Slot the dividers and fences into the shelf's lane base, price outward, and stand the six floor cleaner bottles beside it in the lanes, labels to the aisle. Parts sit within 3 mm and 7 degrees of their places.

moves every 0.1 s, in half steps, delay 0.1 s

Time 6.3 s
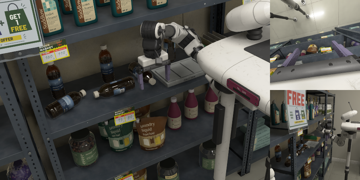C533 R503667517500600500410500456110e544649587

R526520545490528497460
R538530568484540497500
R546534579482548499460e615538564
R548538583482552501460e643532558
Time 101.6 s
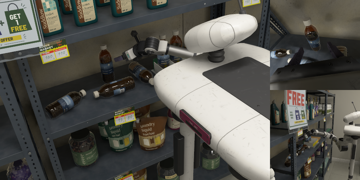C533 R456679612431545557564500577081e580680568

R461498514
R486498505502504500500
hold
hold
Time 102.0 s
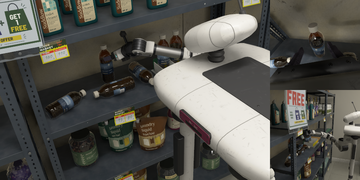C533 R449679614433544560567500574081e574679570

hold
R493528518494490494521
R484554533489480485500
R478568541485478483500
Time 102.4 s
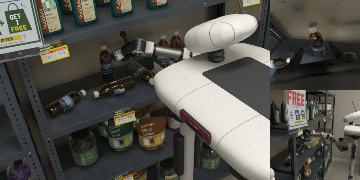C533 R448682616432547557564500577081e573680570

R474560535489480485500
R468554532493488490500
R462544530496494496500
R463536526
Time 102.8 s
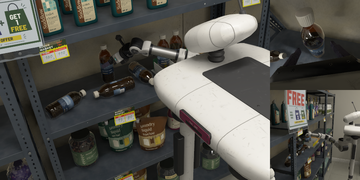C533 R442694624431557545555500584102e566684573

R471526520
R483514511
hold
hold
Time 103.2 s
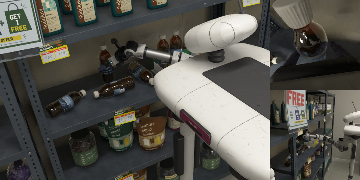C533 R437699627431557544554500584102e562686574

hold
R500500500500500500460
R500500500500500500460
R500500500500500500460
hold
R500500500500500500460
